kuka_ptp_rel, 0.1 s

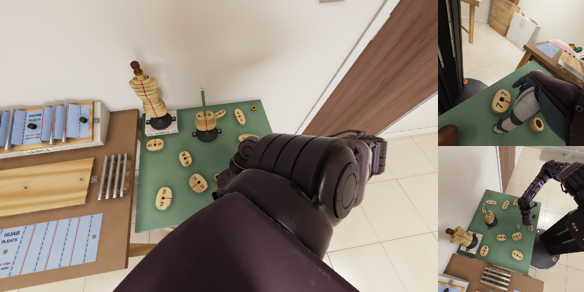R joints -39 51 -3 121 79 -58 -56, 168 -197 45, -25 10 -96, 36 93 1, 55, tips 12 -7 104, 12 85 105, 5 37 62, -9 34 55, -18 33 50. Torso joints 717. Base. Head -49 61. Camera 92 -53 680, 32 -37 -87, -76 -65 0

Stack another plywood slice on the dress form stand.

PTP_REL {A1 0.87, A2 -0.33, A3 -1.13, A4 -0.03, A5 -0.86, A6 -0.41, A7 -0.15}
